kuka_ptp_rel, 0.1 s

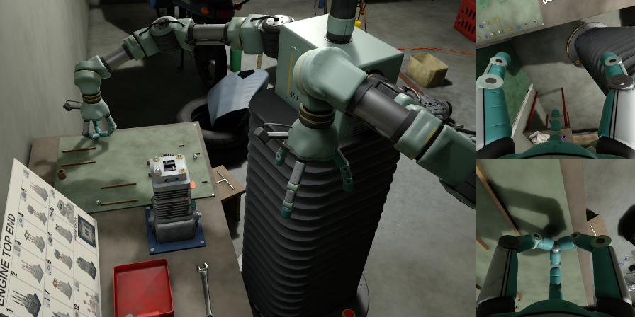R joints 76 55 -100 52 -105 80 -53, 526 -547 12, 0 0 -100, -90 -44 0, 8, tips 0 -12 131, 11 6 131, -11 6 131. L joints 126 62 -91 122 -109 135 -76, 339 300 386, 0 0 -100, 0 -100 0, 142, tips 0 82 147, 71 -41 147, -71 -41 147. Torso joints 376. Base. Camera 790 778 971, -41 -66 -63, -86 51 3

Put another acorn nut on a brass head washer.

R: PTP_REL {A1 3.08, A2 1.54, A3 -0.83, A4 5.50, A5 -1.90, A6 2.29, A7 0.67}
R: GRIP(0.0)
